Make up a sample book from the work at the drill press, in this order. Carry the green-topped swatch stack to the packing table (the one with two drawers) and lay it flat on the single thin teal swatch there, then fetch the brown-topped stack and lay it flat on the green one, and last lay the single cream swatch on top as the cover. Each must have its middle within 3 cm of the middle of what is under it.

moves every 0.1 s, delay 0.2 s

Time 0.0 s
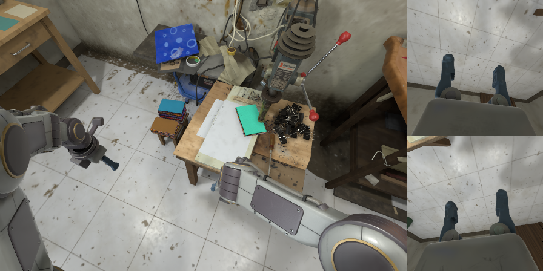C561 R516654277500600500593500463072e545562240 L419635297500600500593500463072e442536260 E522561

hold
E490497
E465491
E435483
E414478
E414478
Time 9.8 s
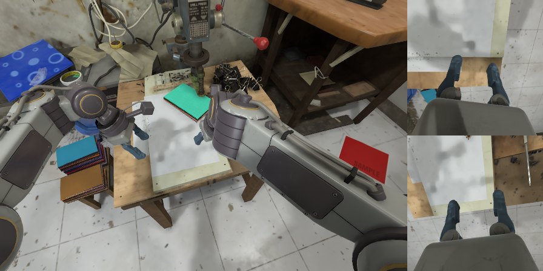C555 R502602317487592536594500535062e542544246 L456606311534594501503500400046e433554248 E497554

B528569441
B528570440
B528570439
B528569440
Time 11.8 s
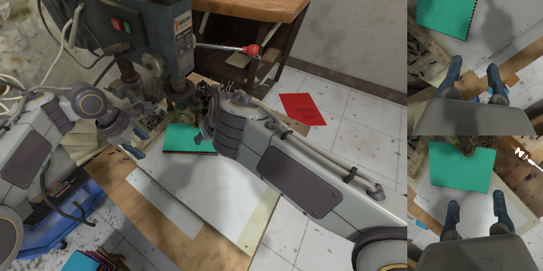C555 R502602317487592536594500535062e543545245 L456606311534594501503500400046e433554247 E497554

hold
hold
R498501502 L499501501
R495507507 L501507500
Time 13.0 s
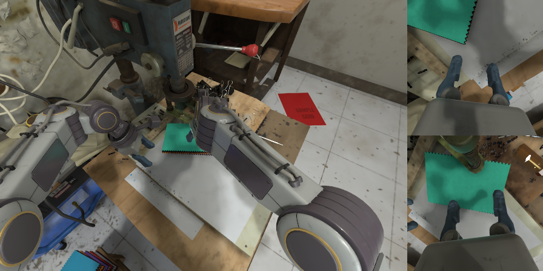C555 R494615328486592536593500536062e532558253 L457620312535594501504500400046e437556250 E497554

R500515501 L500514500
L500509500
hold
hold
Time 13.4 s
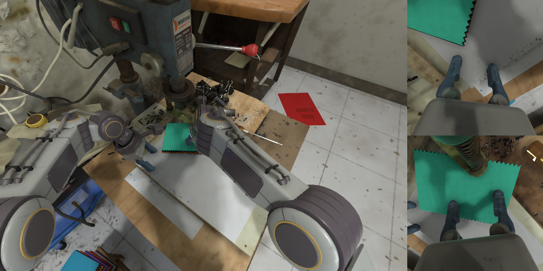C555 R494622329485592537593500537062e532563255 L458627312535594502504500400046e438559251 E497554

R500505498
hold
hold
R504505494499501499500
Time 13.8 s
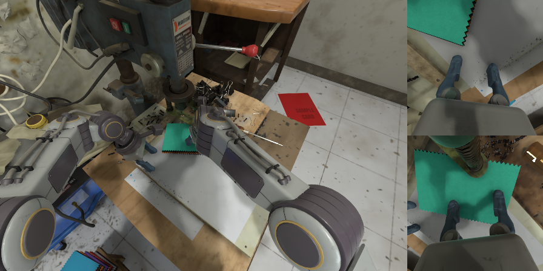C555 R494622329485592537593500537062e532563255 L457627312535594502504501400046e439559251 E497554

R508504490498502499500
R515504483498504499500
R520504477497505499500
R525503471497506499500
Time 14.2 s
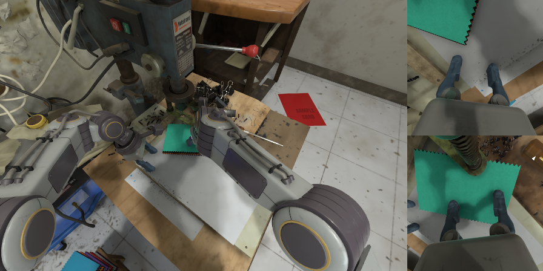C555 R495622327486592537594500535062e534561254 L458627312535594502504501400046e439559251 E497554

R528503467496508499500
R530503464496509499500
R531503463496510499500
R532503464496510499500
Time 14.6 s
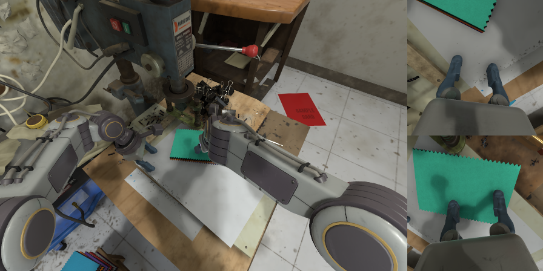C555 R503622319490593535596500527062e543552251 L457627312535594502504501400046e438559251 E497554

R531503464496510499500
R532503464496510499500
R531503463495510499500
R531503463495511499500e530490489
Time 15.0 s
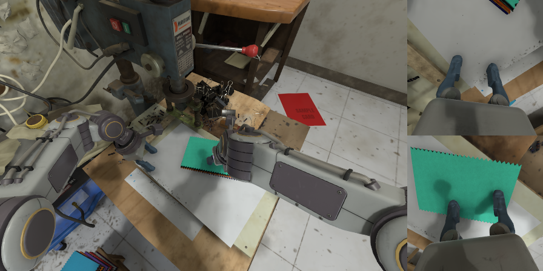C555 R513622308494594533599500517062e552546247 L457627312535594502504501400046e438559251 E497554

R531503464495511499500
R532503464496511499500
R532503464496510500500
R532503464496510500500
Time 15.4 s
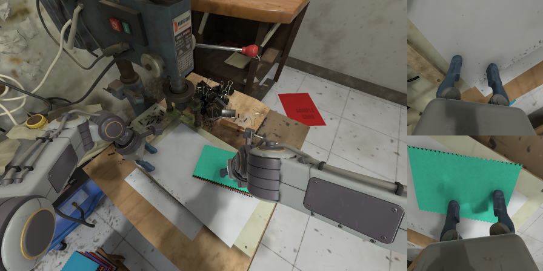C555 R522622299498595530600500506062e560543245 L457627312535594502504501400046e438559251 E497554

R531503464496510500500
R529503467496508500500
R526503471496505500500
R521503477
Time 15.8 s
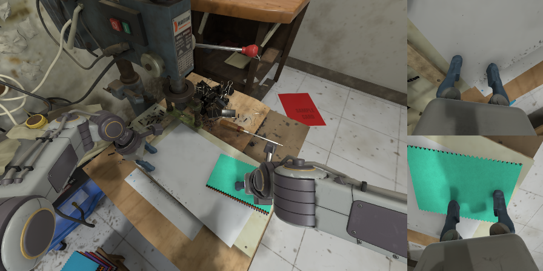C555 R532622287501596527600501495062e571540238 L457627312535594502504501400046e438559251 E497554

R516503482
R510503488498501499500
hold
hold
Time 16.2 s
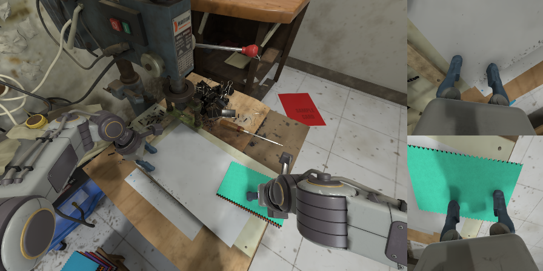C555 R538622281501597525600501493062e577539234 L457627312535594502504501400046e438559251 E497554

hold
R503492496499500500490 L500494497500499501526
R505482496499500501490 L499483496499498501500
R507477495500501505484 L495471494499495501500
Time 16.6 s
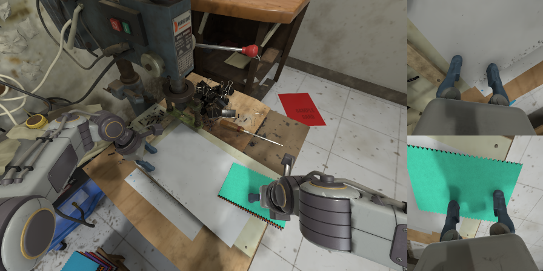C555 R538622281502597524600500492062e577539234 L457627312534594502504500400046e438559251 E497554

R509480496501501511500 L490465493499490501500
R510486496502502518500 L484462491499484502500
R509491495503502524500e559531480 L481462487498479503500
R509493495504502527500e566547481 L478461483497476503500
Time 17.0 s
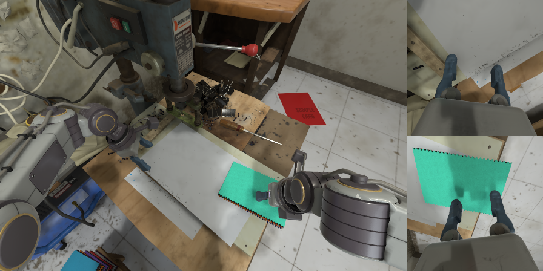C555 R541616279495597525599507492049e581538230 L455618310533594503511500401067e438554248 E497554

R509494495504502529500e566561481 L476460482497475503500
R510494495504502530500e560571478 L475459483497474503500
R510494495504503530500e551576475 L474458483497474503500
R512494495503503530500e541578472 L474459482496474503500
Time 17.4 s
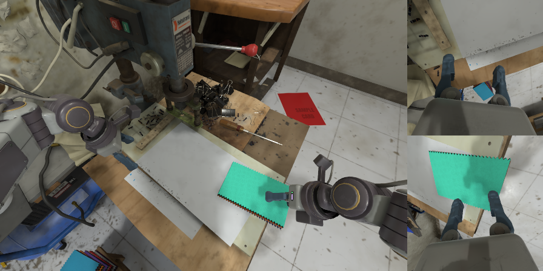C555 R543613278467590529592537490046e601551223 L448605305529595509537498407072e437544240 E497554

R513494494503503529500e530576470 L474459482496474504500
R514494494503502529500 L475459482497474504500
R515493494504503529500 L475458482497474504500
R515493494504503530500 L474458482497474503500
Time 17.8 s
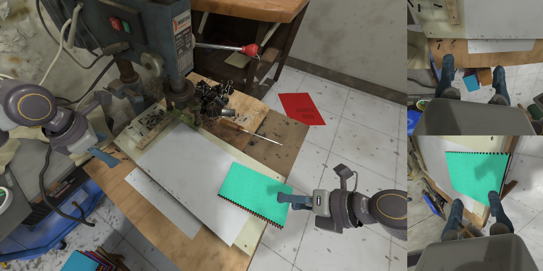C555 R548611276437570534572569490046e618582212 L439590299521597514565497424072e436534228 E497554

R515492494504503530500 L474458482497474503500
R514493494504502530500 L474459482497474503500
R514492495504502529500 L474459482497475504500
R514493495503502527500 L476462484497476504500
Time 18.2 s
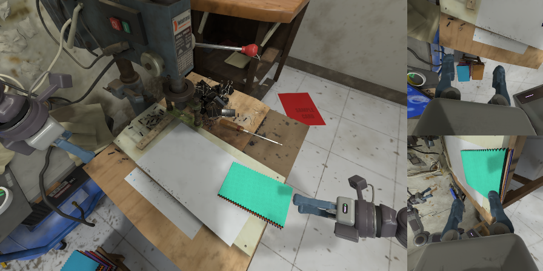C555 R552608274421548538548587492046e619597203 L432578294514598516582497443072e434531222 E497554

R513493495503502524500 L479465485497479503500
R511494496502502520500 L483472488497482502500
R508496497502501516500 L487478491498486502500
R505498499 L491487495
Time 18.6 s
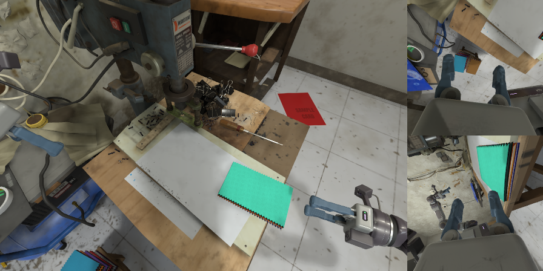C555 R557606272411521541520598494046e616611194 L424566288507599516594499466072e433529216 E497554

R503499500501500505500
L499498499
hold
hold
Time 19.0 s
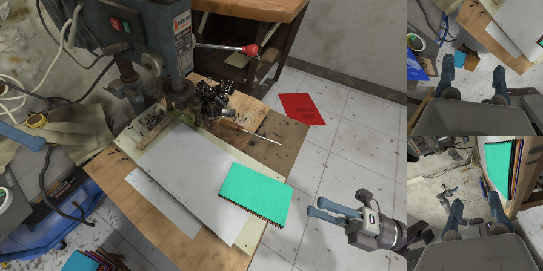C555 R558605272410510542509599496046e613616191 L421561286504599515597500475072e432529215 E497554

L500500500
R499504500
R499513501
R498523501
R498532502
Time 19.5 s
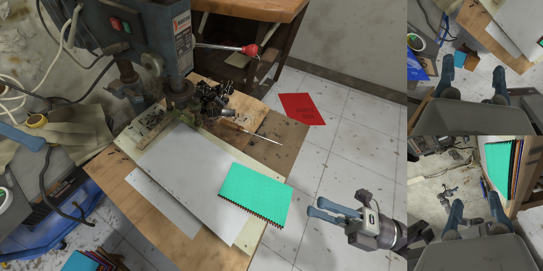C555 R558606272410510542509600496046e613617190 L421561286504599515597500475072e432529215 E497554

R497536502e497505497
R496539503499500500500e498505499
R490535506e499504504
R483528510e500503510
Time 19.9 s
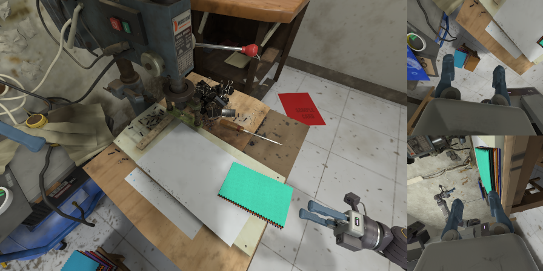C555 R558616272410510542509600496046e613618189 L421561286504599515597500475072e432529215 E497554

R477518512e501502515
R476510513e501502517
R479504511e501501515
R484501509e502498513
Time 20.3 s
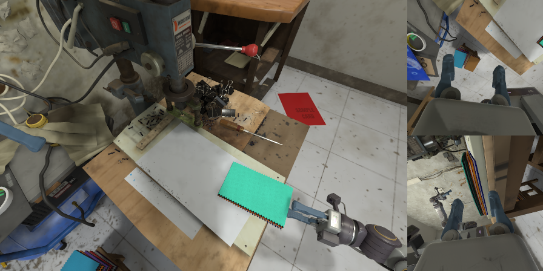C555 R551625276410510542509600495046e613619193 L421561286504599515597500475072e432529215 E497554

R489500506500500500500e503496509
hold
hold
hold
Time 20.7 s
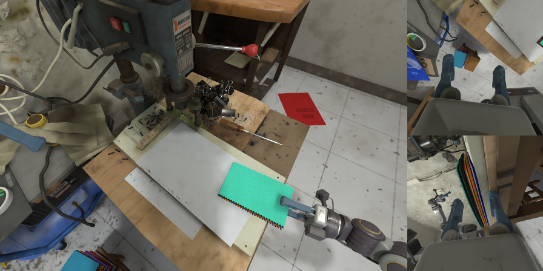C555 R547625278410510542509599495046e613618196 L421561286504599515597500475072e432529215 E497554

hold
R499499500500500500460
R499499500500500500460
R499500500500500500460
R499500500
R499500500500500500460
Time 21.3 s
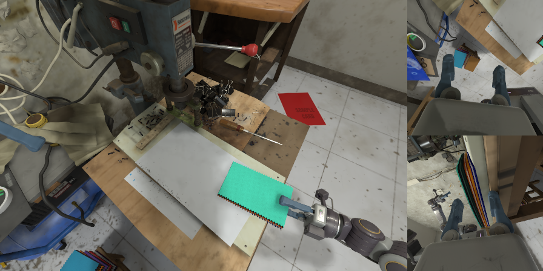C555 R547625278410510542509599495044e613618196 L421561286504599515597500475072e432529215 E497554

R500500500
hold
hold
hold
